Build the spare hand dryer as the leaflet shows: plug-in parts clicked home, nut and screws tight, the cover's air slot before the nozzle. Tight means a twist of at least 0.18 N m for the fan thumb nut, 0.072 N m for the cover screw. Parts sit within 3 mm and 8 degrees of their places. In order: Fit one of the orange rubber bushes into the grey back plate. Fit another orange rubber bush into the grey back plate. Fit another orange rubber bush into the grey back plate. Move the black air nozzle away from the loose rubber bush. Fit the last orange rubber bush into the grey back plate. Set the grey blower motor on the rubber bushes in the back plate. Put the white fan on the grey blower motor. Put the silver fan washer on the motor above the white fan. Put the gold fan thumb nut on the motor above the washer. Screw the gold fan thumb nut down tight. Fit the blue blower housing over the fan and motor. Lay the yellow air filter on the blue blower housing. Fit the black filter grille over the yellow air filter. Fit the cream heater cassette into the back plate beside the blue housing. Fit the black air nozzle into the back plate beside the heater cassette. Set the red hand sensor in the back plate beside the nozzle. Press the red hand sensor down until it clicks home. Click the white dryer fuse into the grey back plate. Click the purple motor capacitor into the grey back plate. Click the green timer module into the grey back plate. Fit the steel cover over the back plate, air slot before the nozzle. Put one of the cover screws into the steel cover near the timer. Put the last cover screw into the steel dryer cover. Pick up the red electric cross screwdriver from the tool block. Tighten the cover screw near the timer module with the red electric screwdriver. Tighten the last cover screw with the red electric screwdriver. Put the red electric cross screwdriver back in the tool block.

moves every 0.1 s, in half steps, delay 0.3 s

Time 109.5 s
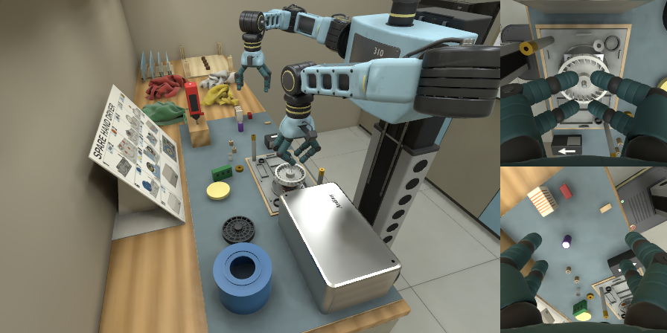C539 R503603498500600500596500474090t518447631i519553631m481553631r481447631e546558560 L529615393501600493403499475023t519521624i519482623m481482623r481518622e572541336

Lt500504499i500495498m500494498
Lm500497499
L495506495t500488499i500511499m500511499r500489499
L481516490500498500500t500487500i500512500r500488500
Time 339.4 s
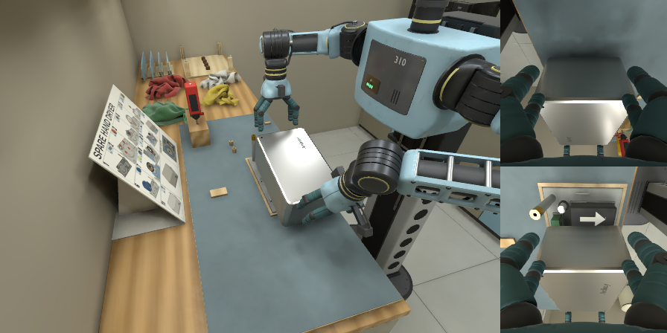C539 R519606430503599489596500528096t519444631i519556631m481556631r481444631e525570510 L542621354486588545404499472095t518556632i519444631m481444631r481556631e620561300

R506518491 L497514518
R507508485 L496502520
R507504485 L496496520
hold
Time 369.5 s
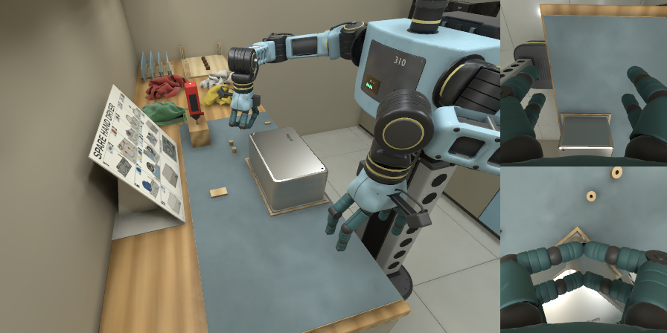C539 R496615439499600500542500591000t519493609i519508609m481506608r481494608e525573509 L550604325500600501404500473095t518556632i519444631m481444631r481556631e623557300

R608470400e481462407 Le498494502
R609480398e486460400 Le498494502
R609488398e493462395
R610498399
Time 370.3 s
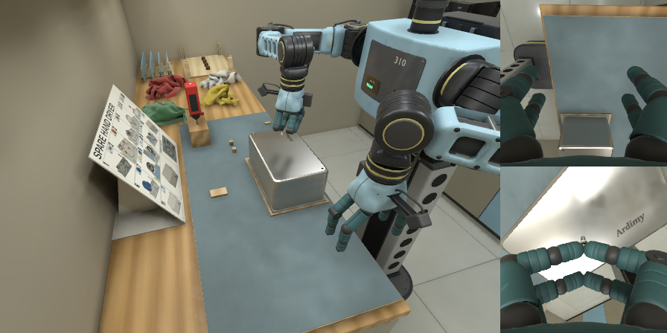C539 R528603407499600501542499591000t519493609i519508609m481506608r481494608e518559481 L550604324500600501404500473095t518556632i519444631m481444631r481556631e623557300

R576548433
R551550455
R526536478
R514522492
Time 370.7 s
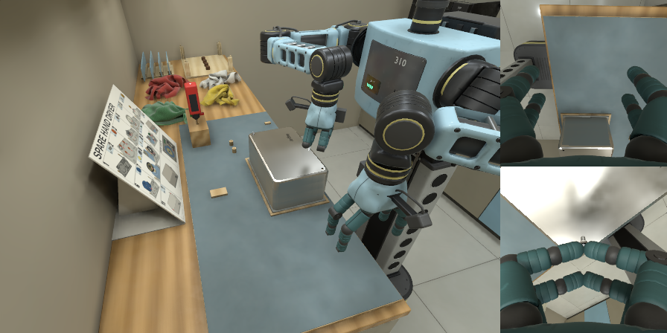C539 R545606391499600502542499591000t519493609i519508609m481506608r481494608e521559462 L550604324500600501404500473095t518556632i519444631m481444631r481556631e623557300

hold
hold
hold
hold
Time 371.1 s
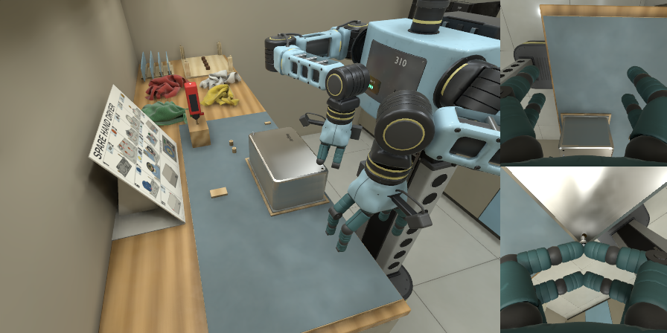C539 R551613385499600501542499591000t519493609i519508609m481506608r481494608e524562456 L550604324500600501404500473095t518556632i519444631m481444631r481556631e622556300

R501502504
R501504504
R503506505
R503506505
R502506502
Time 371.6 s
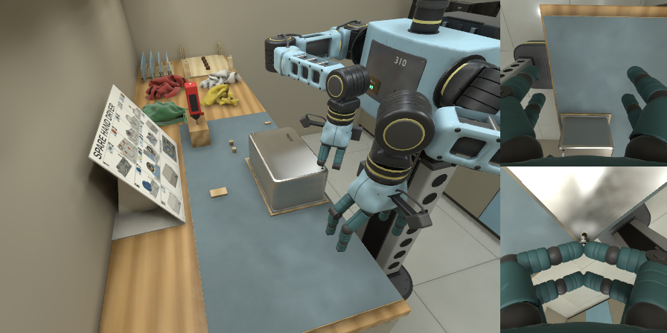C539 R551614385499600501542500591000t519493609i519508609m481506608r481494608e524562456 L550604324500600501404500473095t518556632i519444631m481444631r481556631e623557300

R502506502
R502506502
R502506502
hold
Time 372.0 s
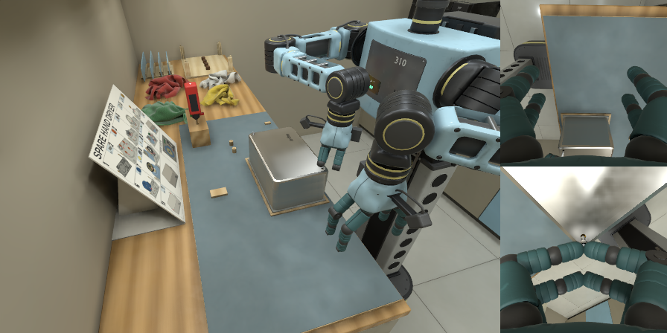C539 R551615385499600501542500591000t519493609i519508609m481506608r481494608e524563456 L550604324500600501404500473095t518556632i519444631m481444631r481556631e623557300

hold
hold
R501500504
R501502504
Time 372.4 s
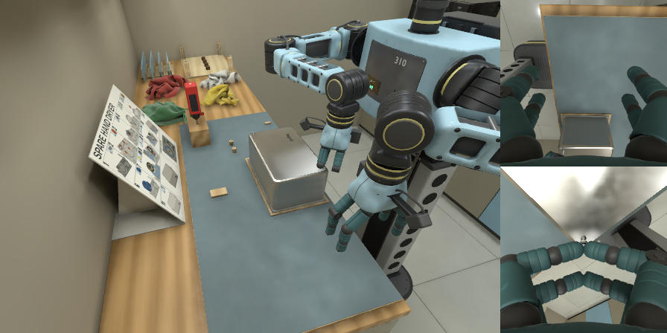C539 R551616385499600501542500591000t519493609i519508609m481506608r481494608e524563456 L550604324500600501404500473095t518556632i519444631m481444631r481556631e623557300

hold
hold
hold
R502500502
R502502502
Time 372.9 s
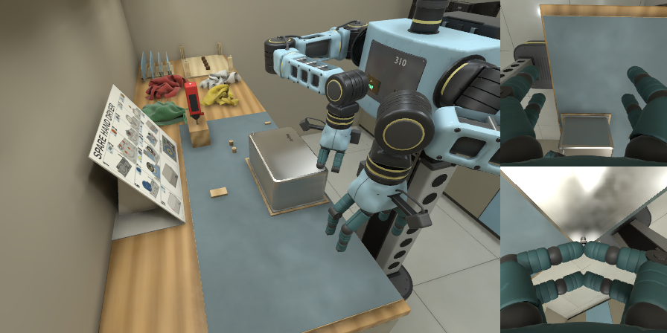C539 R551616385499600501542500591000t519493609i519508609m481506608r481494608e524563456 L550604324500600501404500473095t518556632i519444631m481444631r481556631e623557300

R502506502
R502508502
R502508502
R502508502
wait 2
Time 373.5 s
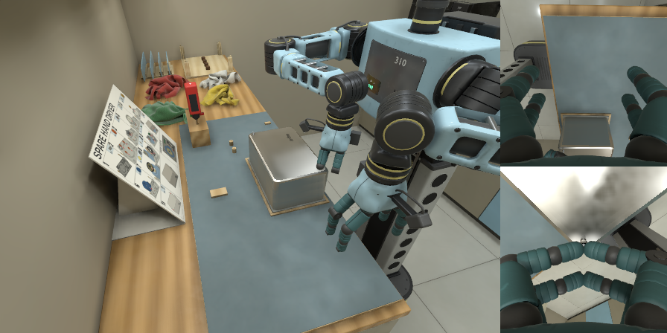C539 R551617385499600501542500591000t519493609i519508609m481506608r481494608e524564456 L550604324500600501404500473095t518556632i519444631m481444631r481556631e623557300

R499500504
hold
hold
hold
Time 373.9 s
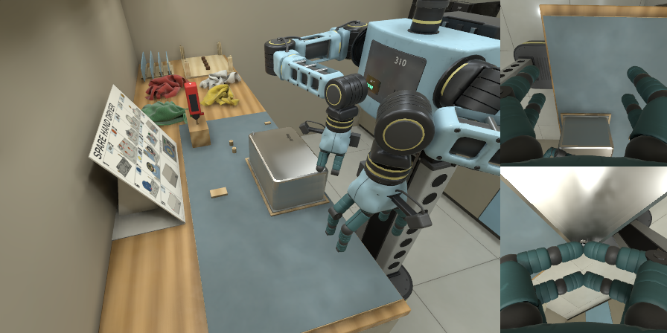C539 R551618385499600501542500591000t519492609i519508609m481506608r481494608e524564456 L550604324500600501404500473095t518556632i519444631m481444631r481556631e623557300

Rt500502499i500497498m500498499r500502499
Rt500500501i500499500m500501500r500501500
Rt500498500i500502500m500502500r500498500
Rt500495500i500505500m500504500r500496500
Rt500491500i500509500m500508500r500491500
Rt500493500m500508500
Rm500506501
hold
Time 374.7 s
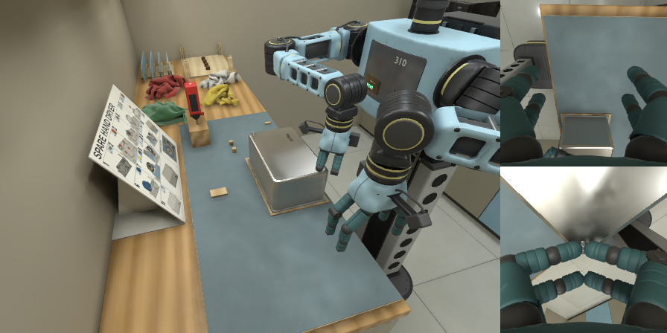C539 R551618385499600501542500591003t519490609i519509609m481508608r481492608e523564456 L550604325500600501404500473095t518556632i519444631m481444631r481556631e622557300

Rr500498501
hold
Rm500501500
hold
hold
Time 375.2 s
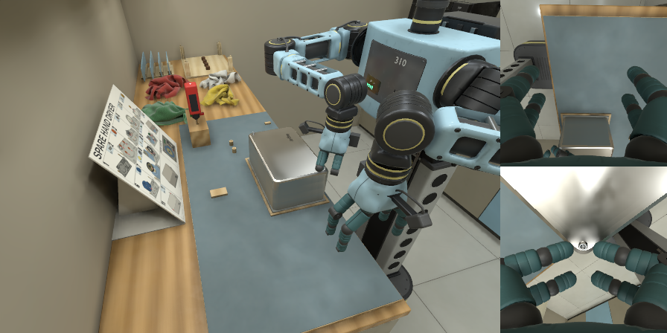C539 R551618385499600501542500591017t519483609i519517609m481516609r481483609e523564456 L550604324500600501404500473095t518556632i519444631m481444631r481556631e623557300

R502482502
R502468502
R504456503
R504458503
R502470502
R502484502
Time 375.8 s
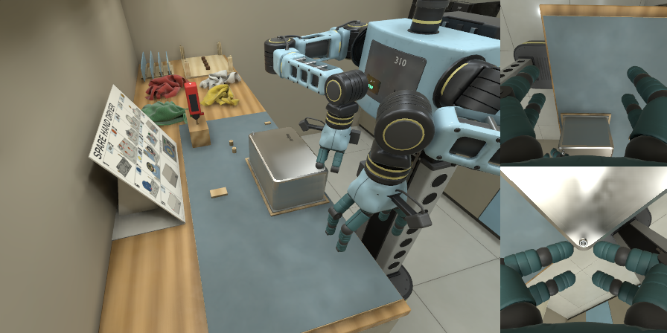C539 R551615385499600500542500591017t519483609i519517609m481517609r481483609e523563456 L550604324500600501404500473095t518556632i519444631m481444631r481556631e623557300

hold
hold
hold
Rt500498503i500502503m500502503r500498503
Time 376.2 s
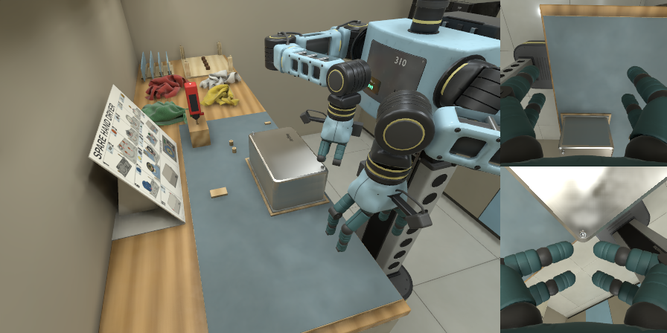C539 R551611385499600501542500591017t519483609i519517609m481517609r481483609e524561456 L550604324500600501404500473095t518556632i519444631m481444631r481556631e623557300

Rt500488513i500512513m500512513r500488513
Rt500472521i500530522m500530522r500470521
Rt500462518i500541519m500541519r500459518
Rt500464508i500536509m500536509r500464509
Ri500524501m500524501r500476502
hold
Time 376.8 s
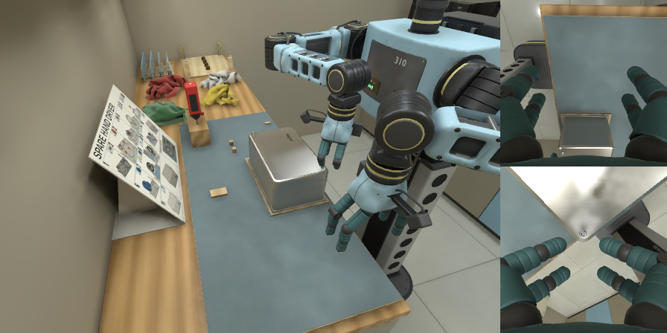C539 R551611385499600501542500591056t519463627i519535626m481535626r481465626e524561456 L550604324500600501404500473095t518556632i519444631m481444631r481556631e623557300

hold
hold
R485486515500504500500t500512500i500487500m500487500r500512500
R464476532498510500500m500487500
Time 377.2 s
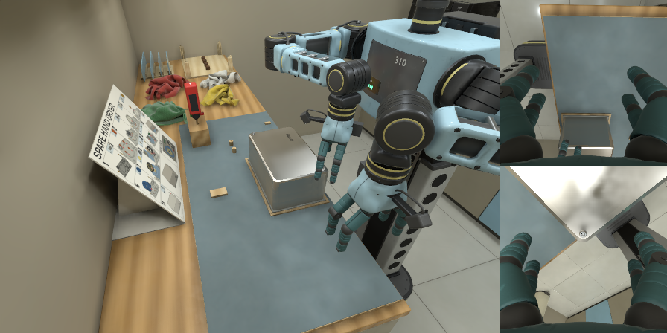C539 R551611385499600501542500591112t518434631i519566631m481566631r481434631e524561456 L550604324500600501404500473095t518556632i519444631m481444631r481556631e623557300

R435468555498516498500t500511500i500488500m500488500
R411472573499522496500t500511500i500489500m500489500r500509499
R396476586499526496500t500511500i500488500m500488500r500510500
R389480591499528496500t500511500i500488500m500489500r500511500
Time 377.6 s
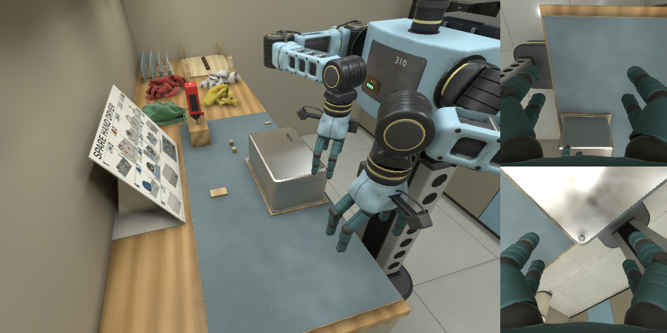C539 R546608388499600500546500589092t519446631i519554631m481554631r481445632e522560461 L550604324500600501404500473095t518556632i519444631m481444631r481556631e623557300

R387484593499528496500t500504500i500496500m500496500r500511500
R387486593499528496500t500504500i500496500m500496500r500504500
R387488593498528498500i500497500m500496500r500504500
R387490593498528498500t500503500i500494500m500495500r500504500
